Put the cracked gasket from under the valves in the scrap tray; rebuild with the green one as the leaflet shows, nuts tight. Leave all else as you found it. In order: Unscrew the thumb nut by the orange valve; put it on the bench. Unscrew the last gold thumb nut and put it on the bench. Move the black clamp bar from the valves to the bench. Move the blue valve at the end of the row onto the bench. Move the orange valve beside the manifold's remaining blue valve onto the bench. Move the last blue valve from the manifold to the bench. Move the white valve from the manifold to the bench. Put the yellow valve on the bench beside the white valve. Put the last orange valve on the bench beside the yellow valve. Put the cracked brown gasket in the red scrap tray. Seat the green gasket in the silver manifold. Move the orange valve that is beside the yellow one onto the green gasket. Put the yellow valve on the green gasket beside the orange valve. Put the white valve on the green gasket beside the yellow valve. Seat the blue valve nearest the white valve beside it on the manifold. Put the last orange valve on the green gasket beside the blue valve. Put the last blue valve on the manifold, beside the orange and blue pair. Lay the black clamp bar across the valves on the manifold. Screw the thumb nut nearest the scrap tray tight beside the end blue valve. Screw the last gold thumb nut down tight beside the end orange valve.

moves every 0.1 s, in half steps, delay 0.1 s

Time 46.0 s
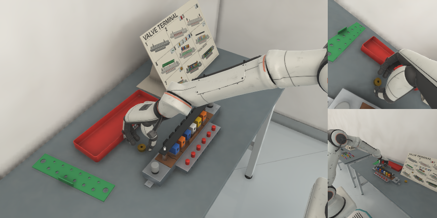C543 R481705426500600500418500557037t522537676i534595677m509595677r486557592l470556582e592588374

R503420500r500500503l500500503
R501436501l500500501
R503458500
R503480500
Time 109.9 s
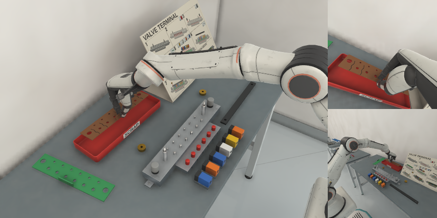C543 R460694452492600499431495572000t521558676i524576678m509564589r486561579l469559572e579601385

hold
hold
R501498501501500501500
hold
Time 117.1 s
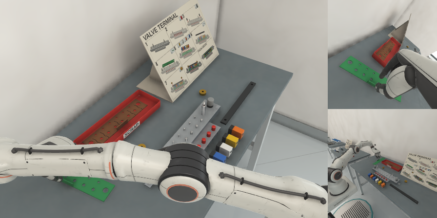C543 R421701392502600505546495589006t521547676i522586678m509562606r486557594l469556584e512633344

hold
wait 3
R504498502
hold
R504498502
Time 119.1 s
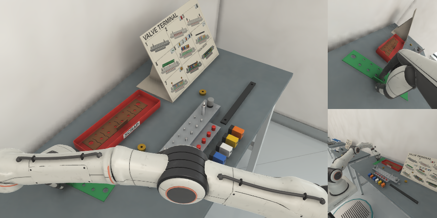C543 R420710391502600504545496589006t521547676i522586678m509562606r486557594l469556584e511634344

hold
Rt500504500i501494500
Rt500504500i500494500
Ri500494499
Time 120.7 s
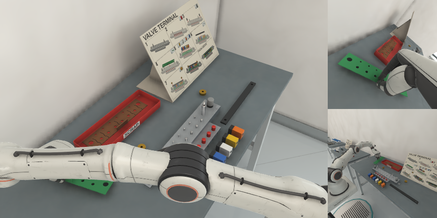C543 R420703391502600504545496589000t521556676i523575678m509562596r486557586l470558577e512633344

R508402503501484499500m500500496r499501496l500501497
R521410508501478499500m500500496r499501496l500501497
R535440511501476499500
R545464516503478500500m500501497r500502498l500501498
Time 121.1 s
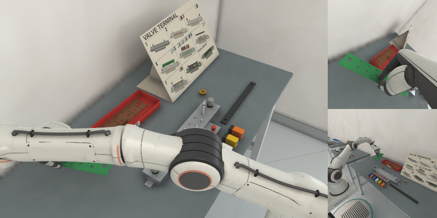C543 R423685392502600504533495594000t521556676i523575678m509562591r486558581l469559574e517620344

R553476519503478500500
R564484522501478501500
R574492527500478500500m500501499r499502499
R585494530501474499500
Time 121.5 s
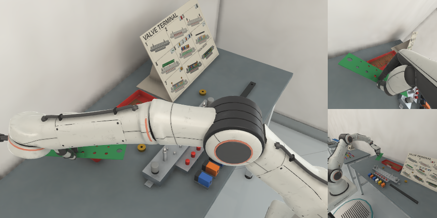C543 R435681397501600506516494599000t521556676i523575678m509563589r486560580l469560572e532600343

R593496533503472500500
R602496537503470500500
R605496537503470500500
R606496538503468500500
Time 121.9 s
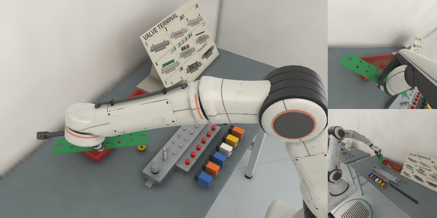C543 R455681404499600507493493600000t521556676i523575678m509564589r485561579l469560572e553584344

R605496537503468500500
R607498537503470500500
R606498538503470500500
R606496538503468500500
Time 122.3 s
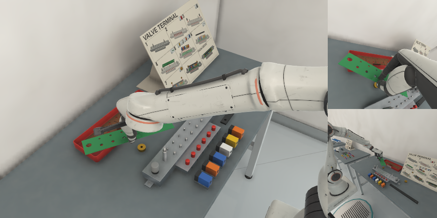C543 R477681413497600508470491595000t521556676i523575678m509564589r485561579l469560572e577575341

R605496537503468500500
R596498534501472499500
R579498530501478499500
R563496524503482500500
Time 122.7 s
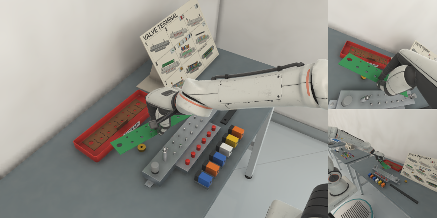C543 R498681420495600508449490585000t521556676i523575678m509564589r485561579l469560572e595573334

R553496519503484500500
R542498516501488499500
R538498514500490500500
R535498514500490500500
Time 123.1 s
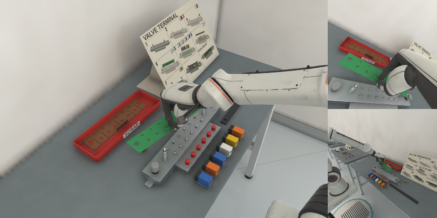C543 R509681424493599509439489579000t521556676i523575678m509564589r485561579l469560572e599573329

R533498513501490499500
R532500511501490499500
R533500513500490500500
R536498513500490500500
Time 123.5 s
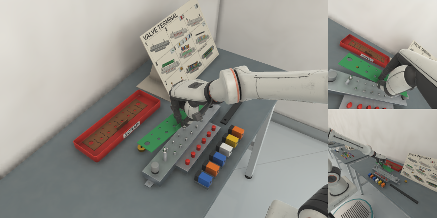C543 R516681427493599509433489574000t521556676i523575678m509564589r485561579l469560572e600574326

R540498514500488500500t504517494
R542500516500488500500
R542500516500488500500
R529500511500490500500
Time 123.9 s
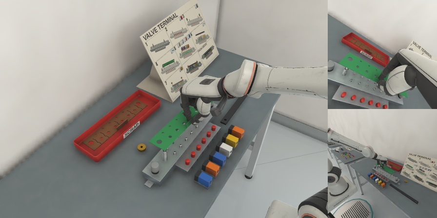C543 R524681430491599508428488568000t522556676i523575678m509564589r485561579l469560572e600574325

R513498505
hold
hold
hold
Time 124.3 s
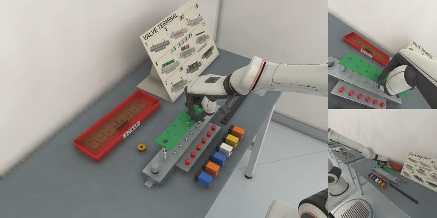C543 R527681431491599507425488565000t522556676i523575678m509564589r485561579l469560572e599574325

hold
R499500499
hold
R499498499
hold
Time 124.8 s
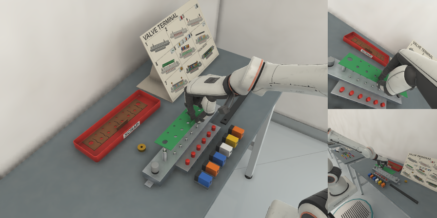C543 R526681431491599507425488565000t522556676i523575678m509564589r485561579l469560572e599574325

R500498500
hold
R499504499501498501500
R497512497501496501500
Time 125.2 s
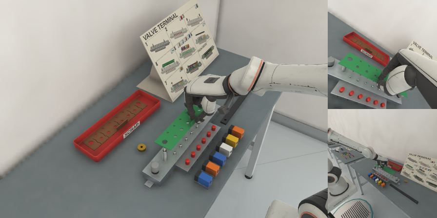C543 R526681431491599508425488565000t522556676i523575678m509564589r485561579l469560572e599574325

R499520499
R499524499500498500500
R500524497
R500524497
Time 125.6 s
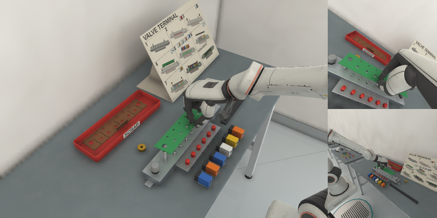C543 R526686431491599508424488564000t522556676i523575678m509564589r485561579l469560572e598573328

R500518500
hold
hold
hold
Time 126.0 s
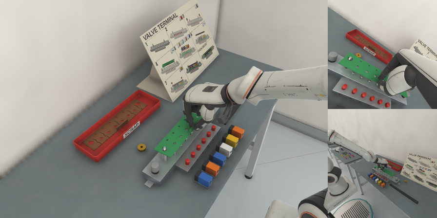C543 R526689431491599508424488564000t522556676i523575678m509564589r485561579l469560572e597573330

R501498499
R501500499
R501504499
R500508500
R499512499
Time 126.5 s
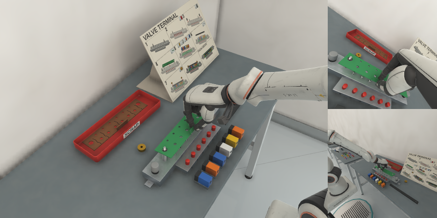C543 R526690430491599508424488564000t522556676i523575678m509564589r485561579l469560572e597573330

R500512497
R501506499
hold
hold
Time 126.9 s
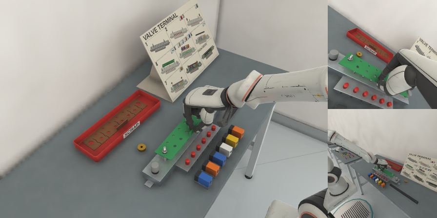C543 R526692430491599508424488564000t522556676i523575678m509564589r485561579l469560572e596573331

R500500500
R499514501497500497500
R497528503495500494500
R497530503495500494500
R500526500
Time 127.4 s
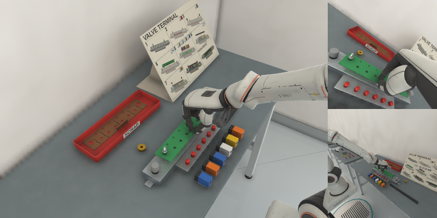C543 R525695431493600506424491564000t522556676i523575678m509564589r485561579l469560572e594573335

R501522499
R501518499
R503514497
R503512497
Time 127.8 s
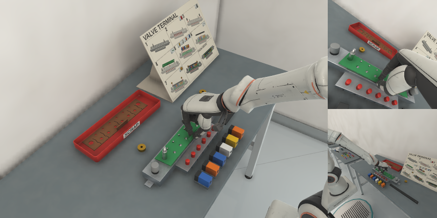C543 R525700431494600504423493564000t522556676i523575678m509564589r485561579l469560572e592573339

hold
hold
hold
R501500499t502509498i501491497
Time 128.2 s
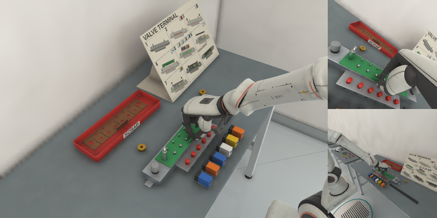C543 R526702430494600504423493564000t522556676i523575678m509564589r485561579l469560572e592573340

Rt500499500i500499500
Ri500501500
R500498500t500499500i500501500
Rt501499499i500502499
